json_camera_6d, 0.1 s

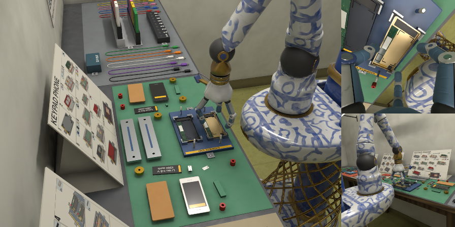R 152 15 1148, 2 78 62, 97 -16 18, 80, tips 0 -48 147, 42 24 147, -42 24 147. Base. Camera 768, -1 -79 -62
{"arm": {"position": [0.152, 0.015, 1.148], "rotation": [-0.236, -0.602, 0.763, 0.972, -0.159, 0.175], "gripper": 0.080, "thumb": [0.000, -0.048, 0.147], "index": [0.042, 0.024, 0.147], "middle": [-0.042, 0.024, 0.147]}, "base": [0.000, 0.000, 0.000]}

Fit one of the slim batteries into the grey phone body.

{"arm": {"position": [0.143, -0.003, 1.140], "rotation": [-0.393, -0.563, 0.727, 0.919, -0.253, 0.301], "gripper": 0.058, "thumb": [0.000, -0.036, 0.147], "index": [0.032, 0.018, 0.147], "middle": [-0.031, 0.018, 0.147]}, "base": [0.000, 0.000, 0.000]}
